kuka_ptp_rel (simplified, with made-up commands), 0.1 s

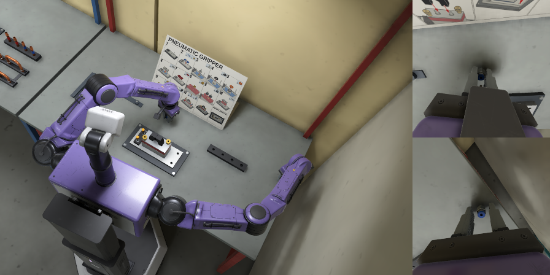R joints 113 76 51 67 74 92 -6, 475 -621 26, 0 0 -100, -56 -83 0, 36. L joints 125 -13 28 76 -4 -60 35, 532 -5 26, 0 0 -100, -35 -94 0, 19. Torso joints 690. Base. Camera -275 -341 1547, 46 8 -88, 40 -91 13

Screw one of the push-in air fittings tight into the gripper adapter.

R: GRIP(0.0)
L: GRIP(0.4)
